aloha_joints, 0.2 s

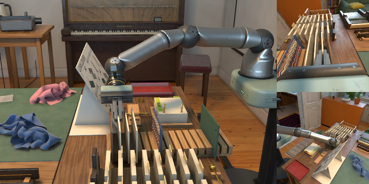R joints -12 79 37 36 24 55 91, 700 467 118, -5 84 -54, 100 5 -1, 4. Torso joints 525. Base. Camera 689 1434 575, -5 -93 -35, -100 6 1
[-0.217, 1.375, 0.638, 0.620, 0.415, 0.966, 1.592, 0.04, 0.525, 0.000, 0.000, 0.000]

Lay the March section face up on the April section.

[-0.212, 1.354, 0.638, 0.634, 0.417, 0.968, 1.600, 0.00, 0.525, 0.000, 0.000, 0.000]
